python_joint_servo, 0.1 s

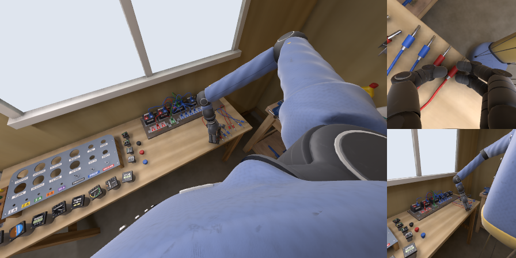R joints 84 46 -128 111 -72 -5 23, 477 -386 10, -35 -21 -91, -65 76 7, 16, tips 0 -20 158, 15 18 160, -15 19 160. Torso joints 914. Base. Head -24 57. Camera 121 -36 867, 50 -22 -84, -40 -92 0
arm.servo_j([1.469, 0.804, -2.232, 1.930, -1.256, -0.095, 0.394])
arm.gripper.move(0.016)
arm.move_thumb(0.000, -0.020, 0.158)
arm.move_index(0.015, 0.018, 0.160)
arm.move_middle(-0.015, 0.019, 0.160)
torso.move(0.914)
base.move(0.000, 0.000, 0.000)
head.move(-0.411, 0.988)

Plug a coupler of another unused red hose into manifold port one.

arm.servo_j([1.469, 0.803, -2.232, 1.930, -1.256, -0.094, 0.395])
arm.move_index(0.015, 0.018, 0.159)
arm.move_middle(-0.015, 0.018, 0.160)
head.move(-0.409, 0.987)
